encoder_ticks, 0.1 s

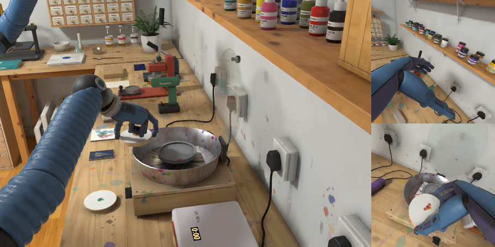R joints 73 31 -72 111 -135 74 -91, 716 57 195, 2 42 -91, 100 -6 -1, 64, tips 16 -13 142, 15 96 142, 7 37 66, -9 36 58. L joints 63 73 -21 121 49 -90 115, 662 509 575, 77 -33 -54, -39 -92 1, 116, tips 15 27 139, 23 -111 142, 6 -111 142, -11 -111 137. Torso joints 385. Camera 719 -944 701, 13 89 -43, 99 -16 -3
2879,2405,1224,3310,507,2891,1013,64,16,-13,142,15,96,142,7,37,66,-9,36,58,2759,2874,1806,3425,2608,1020,3360,116,15,27,139,23,-111,142,6,-111,142,-11,-111,137,385

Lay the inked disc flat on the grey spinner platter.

2882,2398,1227,3257,483,2897,1041,50,17,6,144,16,74,141,7,37,66,-9,36,58,2759,2875,1806,3425,2608,1020,3360,116,15,27,139,23,-111,142,6,-111,142,-11,-111,137,385
